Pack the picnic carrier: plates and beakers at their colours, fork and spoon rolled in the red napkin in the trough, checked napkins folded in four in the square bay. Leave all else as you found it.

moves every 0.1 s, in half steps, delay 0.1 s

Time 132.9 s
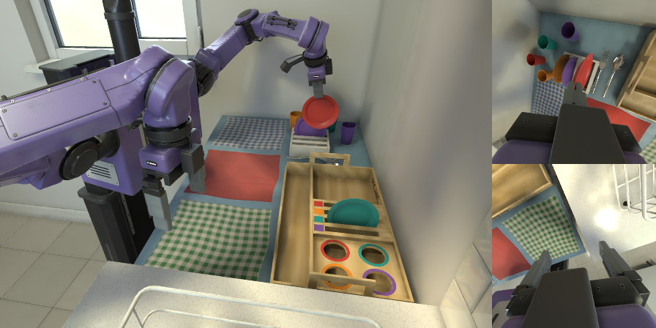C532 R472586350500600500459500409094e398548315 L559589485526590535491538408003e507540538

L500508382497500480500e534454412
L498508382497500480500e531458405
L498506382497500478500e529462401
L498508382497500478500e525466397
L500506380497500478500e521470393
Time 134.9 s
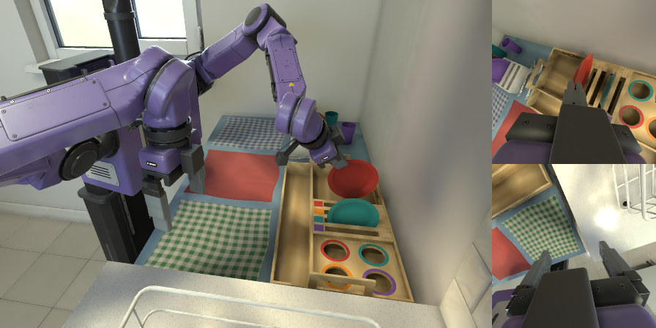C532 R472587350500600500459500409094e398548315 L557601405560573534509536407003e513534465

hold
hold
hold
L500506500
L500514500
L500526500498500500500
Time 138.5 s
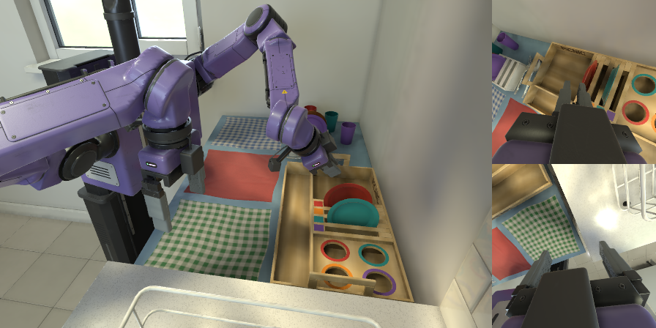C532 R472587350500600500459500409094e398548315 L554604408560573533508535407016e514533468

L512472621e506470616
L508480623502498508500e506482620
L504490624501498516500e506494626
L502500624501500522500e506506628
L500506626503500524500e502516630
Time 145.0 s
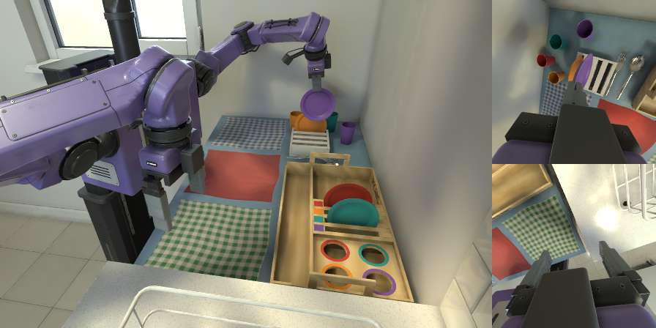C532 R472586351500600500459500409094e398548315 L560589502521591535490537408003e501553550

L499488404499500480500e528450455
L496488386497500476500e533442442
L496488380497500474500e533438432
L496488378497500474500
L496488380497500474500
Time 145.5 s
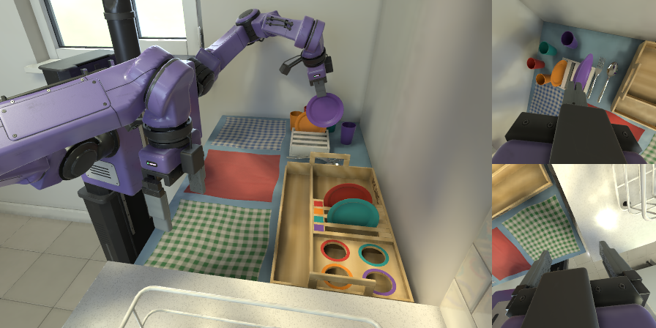C532 R472586350500600500459500409094e398548315 L560586483533588535496538408003e506543542

L496486378497500474500
L496486378497500474500e525446401
L496486378497500474500e521452397
L496486378497500474500e517458393
L496486380497500474500e511460388
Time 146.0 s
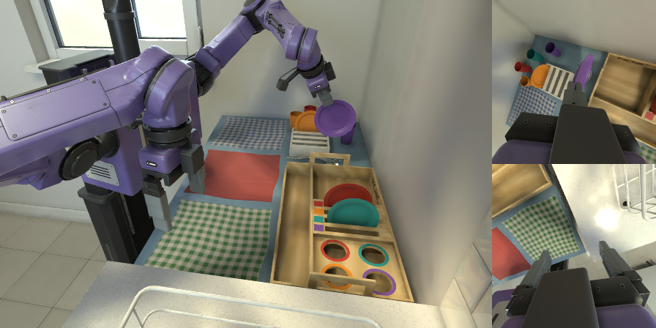C532 R472586350500600500459500409094e398548315 L560584459548580535503538408003e511531522

L494488378497500476500e506466384
L494488380497500480500e502474384
L492492377497500486500e498482382
L490494379e496492384
L486496379e494500384
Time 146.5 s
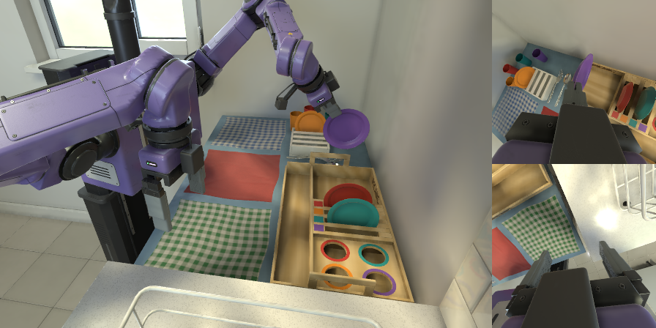C532 R472586350500600500459500409094e398548315 L559582434559573534509536407003e513524499

L484496379e490508385
L484498379e486514385
L484498379e482522385
L486498379e477530387
L486498379e473538387
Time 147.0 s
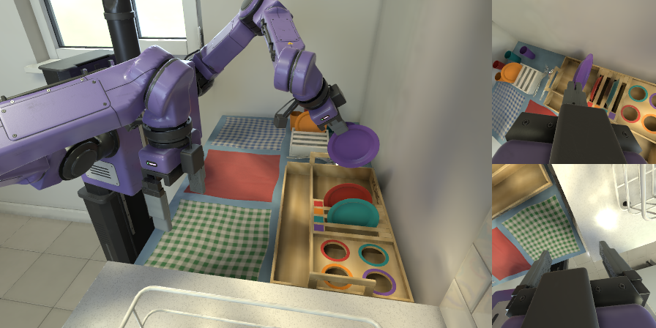C532 R472586350500600500459500409094e398548315 L555581407559573534510536407003e510527470

L486500381500502498500e467548386
L484502381e461558386
L485508387e457568390
L488524415
L494544450
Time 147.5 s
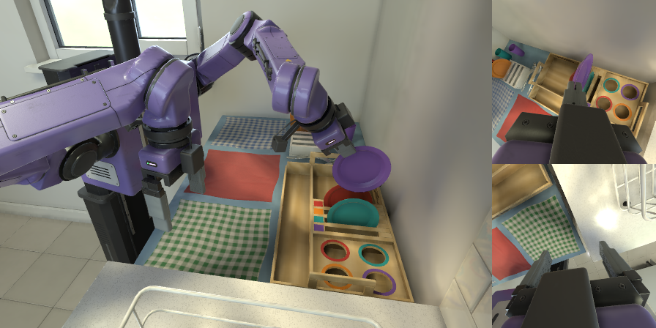C532 R472586350500600500459500409094e398548315 L552583384559573534509536407003e502538447

L499560480
L502568494
L500570500e514524497
L500568500
L498560500
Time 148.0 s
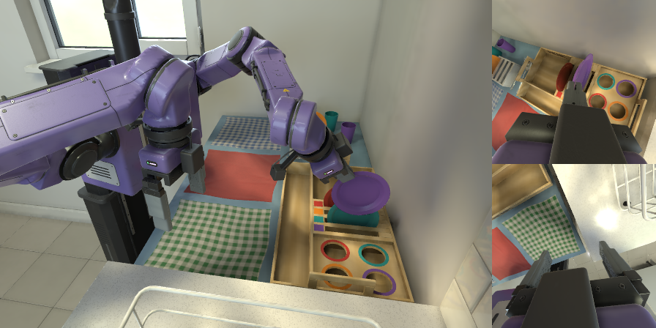C532 R472586350500600500459500409094e398548315 L552594381560572534509536407003e503543444

L500546500
L500530500
hold
hold
hold
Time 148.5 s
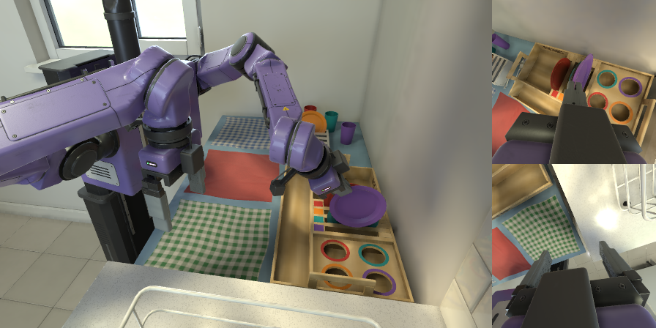C532 R472586350500600500459500409094e398548315 L552602381560572534509536407003e504546443

hold
L498506502
L498514502
L498526502
L498534502
L498538502e508516500
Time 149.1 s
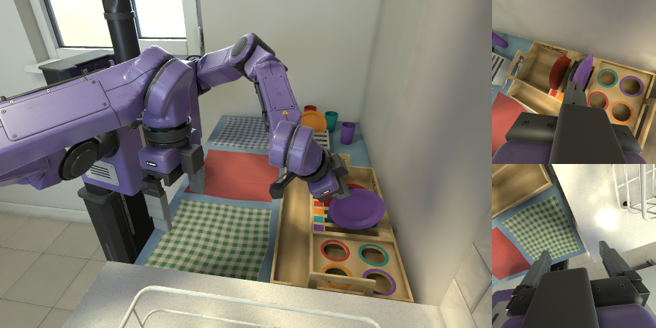C532 R472586350500600500459500409094e398548315 L552605381560572534509536407003e504547443

L498536502
L498534502
L500532502
L500532500
L500530500
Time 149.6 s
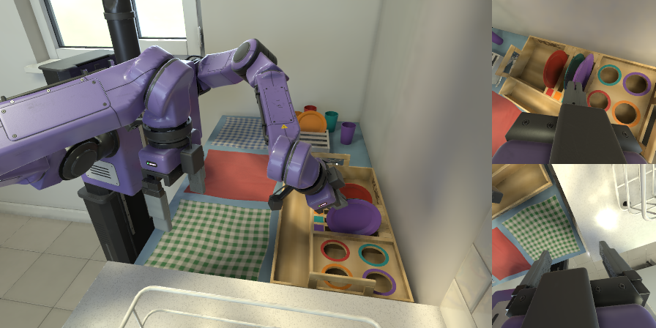C532 R472586350500600500459500409094e398548315 L552612381560572534509536407003e506550443

L500528500
L500520500
L500512500
hold
hold
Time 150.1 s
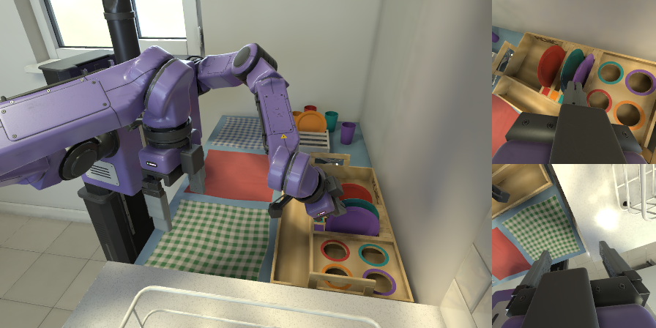C532 R472586350500600500459500409094e398548315 L552617381560572534509536407003e506552442

hold
L500500500498500500513
hold
hold
hold
hold
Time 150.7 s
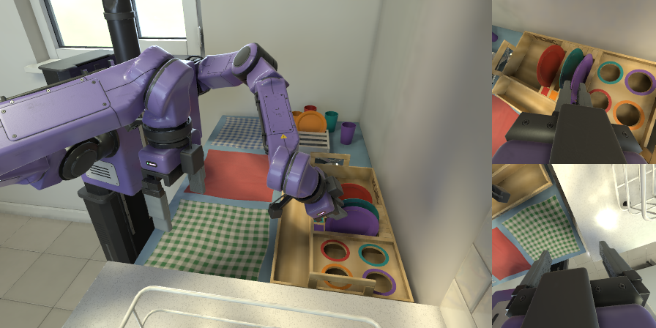C532 R472586350500600500459500409094e398548315 L552617381560573533509535407016e506552442

hold
L496488500
L492476498
L484458493e496486504
L480446495e492476504
L487444519e505460524
L495448552e516438549
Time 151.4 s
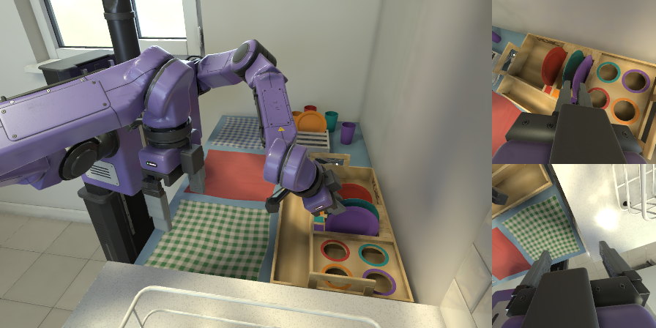C532 R472587350500600500459500409094e398548315 L550612380560573533509535407016e505550442

L506460586e532430576
L513470607e538430594
L518476619e537438602
L520480621e531446606
L520480623502498502500e527452609
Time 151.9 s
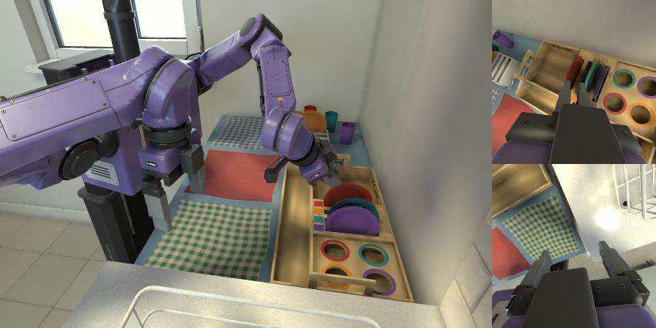C532 R472586350500600500459500409094e398548315 L551603398561573532509535407016e512534462

L518482623e523460609
L518482623e517466613
L516486623e512474615
L514490625502500506500e510482619
L510496625501500512500e510492625
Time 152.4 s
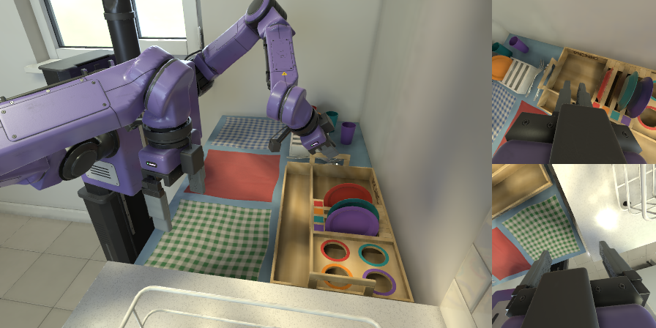C532 R472587350500600500459500409094e398548315 L555599421560573533509535407016e515528480

L506502626503500518500e508504627
L504506626503500522500e502514628
L502508626503500522500e496522628
L500510624501500524500e490530628
L500510624501500524500e484538625
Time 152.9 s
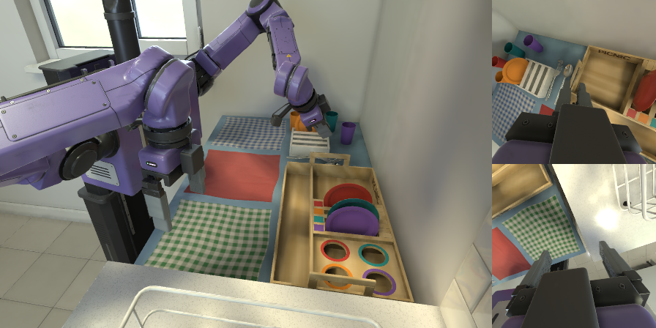C532 R472587350500600500459500409094e398548315 L556599446552579533504536407016e516529506

L500510626503500524500e478546623
L500510626503500522500e470554619
L498510626503500522500e464562614
L498510624503500522500e461570608
L498510624503500524500e457576600
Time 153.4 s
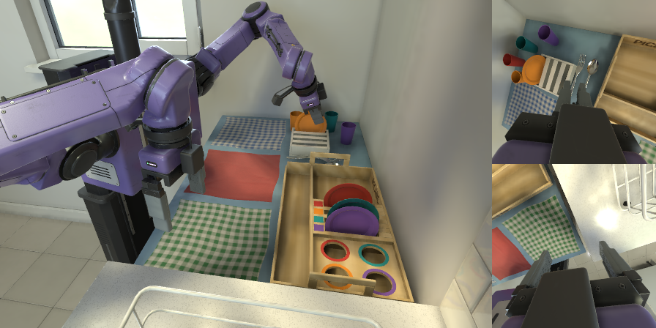C532 R472587350500600500459500409094e398548315 L556601471540586533498537407016e511538532

L500510624503500524500e456584592
L500510624503500524500e454596584
L500512624503500522500e454608572
L500514620503500522500e457616560
L503522606
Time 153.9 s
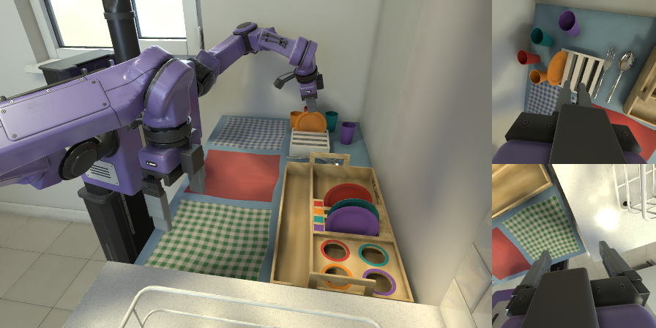C532 R472586350500600500459500409094e398548315 L556602496526591533491536407016e501557552

L508528588
L509528565
L508524546
L505516526
hold
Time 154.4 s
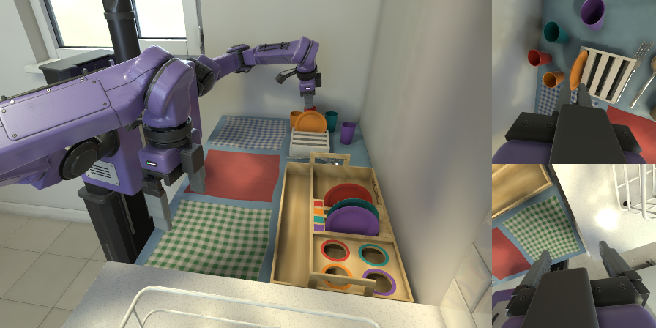C532 R472586350500600500459500409094e398548315 L557607514520592533489536407016e494576558

hold
L500502502
hold
hold
L502504502
L504510504
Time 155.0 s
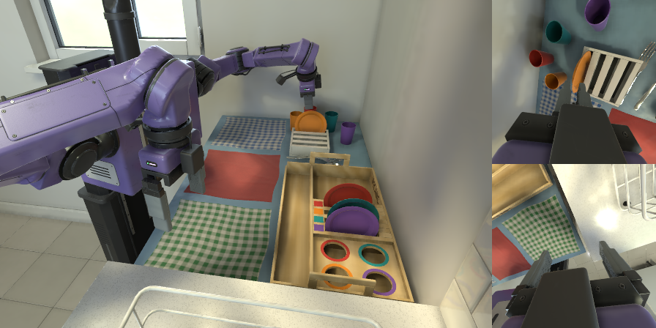C532 R472586350500600500459500409094e398548315 L557608515520592534489537408016e494577559

L506520508500500502500
L506526510
L506528510
L506524510
L506520508
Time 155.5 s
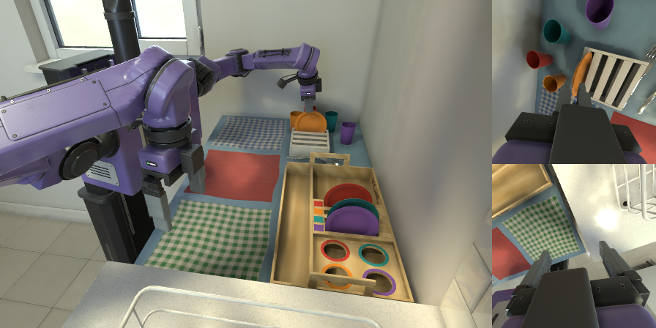C532 R472586350500600500459500409094e398548315 L558613517519592534488537408016e493579559

L504516504
hold
hold
hold
L500500502
hold
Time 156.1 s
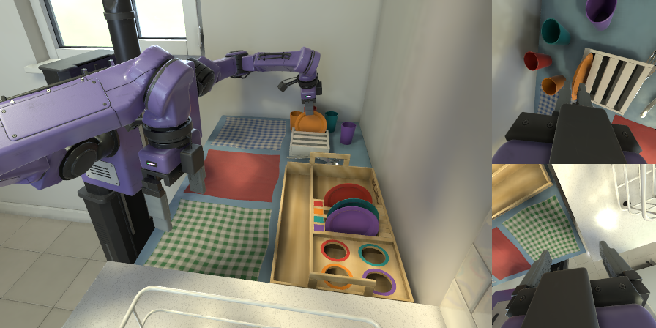C532 R472586350500600500459500409094e398548315 L559615517519592534488537408016e492580559

hold
L500500500500500500493
hold
L500500500500500500497
hold
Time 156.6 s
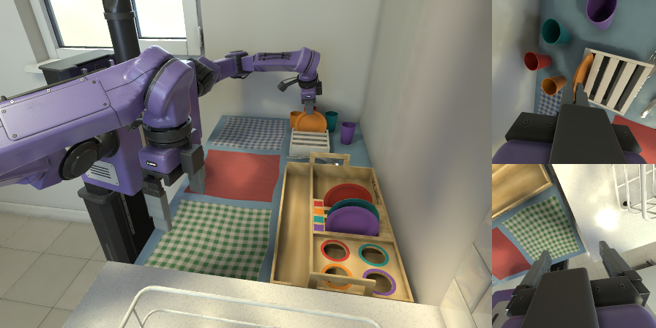C532 R472586350500600500459500409094e398548315 L559615517519592534488537408003e492580559

L500498500
hold
L500498500500500500497
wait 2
L500500502
L500500506
L502500510
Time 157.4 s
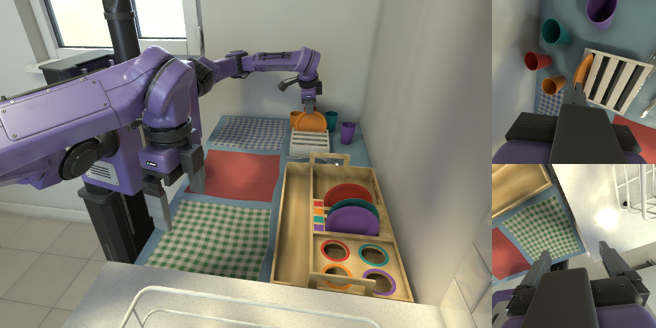C532 R472586350500600500459500409094e398548315 L559615518519592534489536408003e492580559

L503498514
L503498516
L503498516
L503498514
L503498514
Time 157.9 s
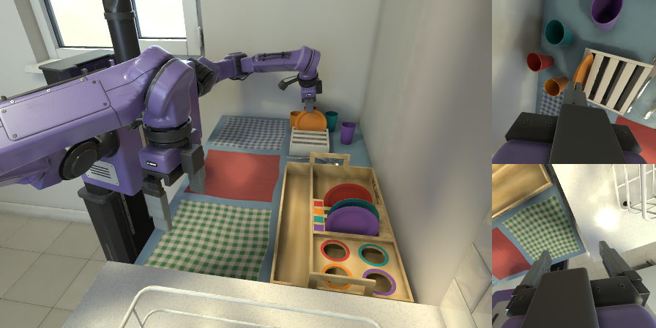C532 R472586350500600500459500409094e398548315 L559615520519592534488536408003e491582559

L501498512e494498504
L502498510
hold
hold
L500500502
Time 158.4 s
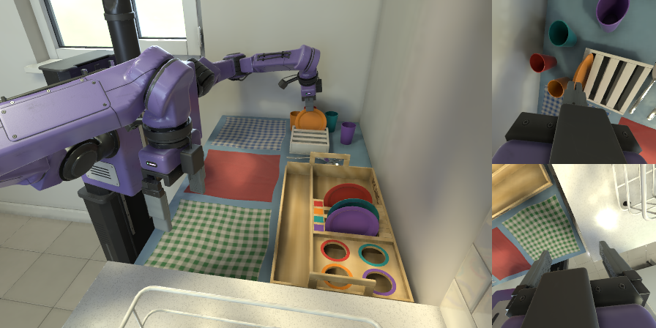C532 R472586350500600500459500409094e398548315 L560614522519592534488536408003e490582560

hold
L500500502
hold
L500494502
L500484500
L500468500
L500454500
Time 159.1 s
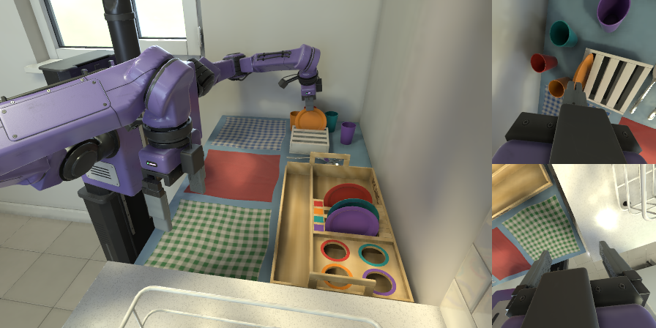C532 R472586350500600500459500409094e398548315 L560614523519592534488536408003e490582560

L500442498
L500438496
L499434482
L498434458
L499434436
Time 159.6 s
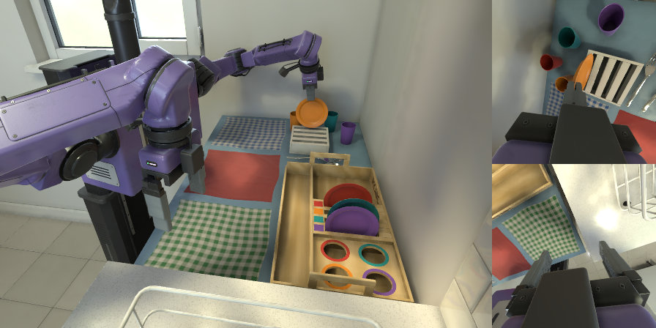C532 R472586350500600500459500409094e398548315 L560603522519592534488536408003e492577559

L498438420
L498444410500500496500
L497452402500500492500
L497462394499500486500
L498472384499500482500
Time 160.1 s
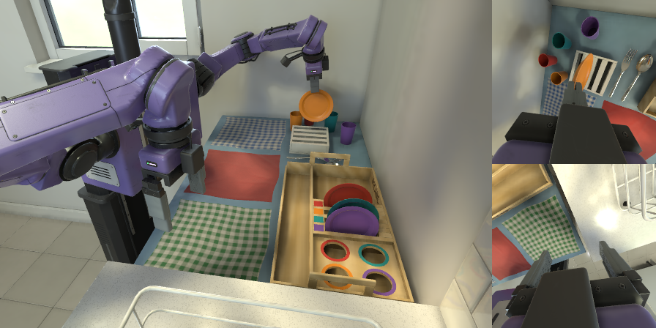C532 R472586350500600500459500409094e398548315 L560590506520592535489537408003e501561553

L498480378497500478500
L500486374497500474500
L498488374497500474500
L498488374497500472500e540442418
L498488374497500472500
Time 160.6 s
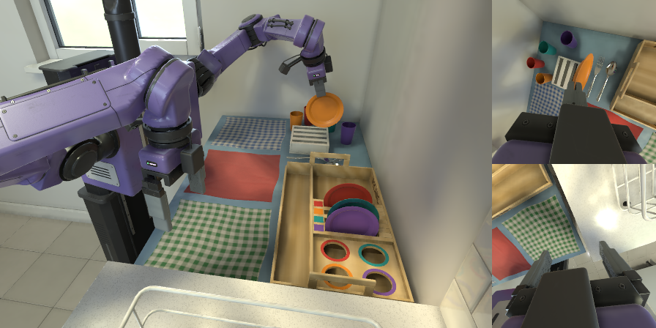C532 R472586350500600500459500409094e398548315 L559586479535587535497539408003e511543536

L498488374495500472500
L498488374497500474500
L498486374497500474500e523456391
L498486372497500474500e520462385
L498488372497500472500e514468383
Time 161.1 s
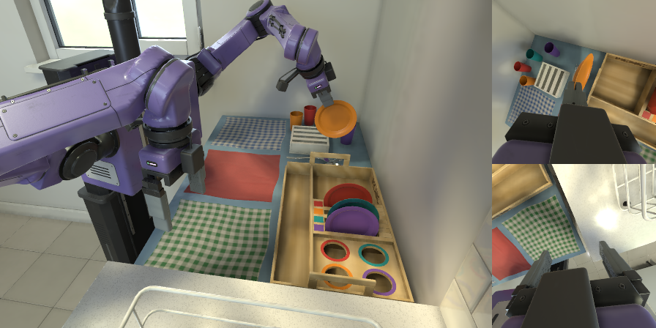C532 R472586350500600500459500409094e398548315 L559583454550579535505538408003e516533515

L496490374497502476500e506472380
L492492373e502482380
L490494373e498490380
L488496373e494500378
L488500373e488506377
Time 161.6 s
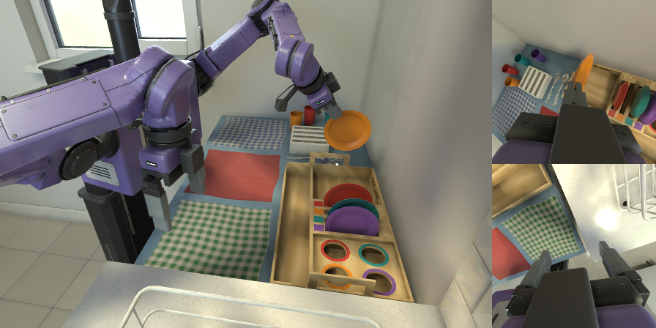C532 R472586350500600500459500409094e398548315 L558581428559573534509536407003e517529489

L488500373e484514379
L488502375e478522379
L488502375e474532381
L489516395e477536399
L493538432e489536433
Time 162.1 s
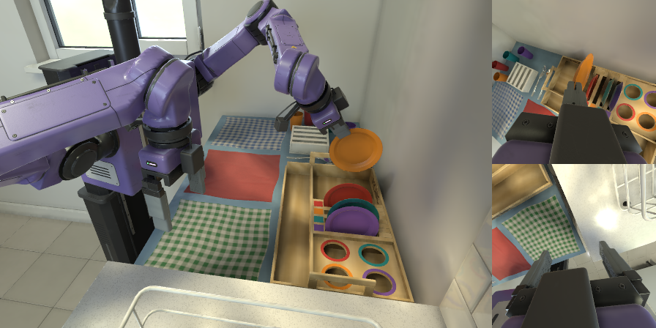C532 R472586350500600500459500409094e398548315 L555581402559573534509536407003e512533464

L498552466e502530466
L502550490e509524488
L504538500e508516496
Le506508500
hold
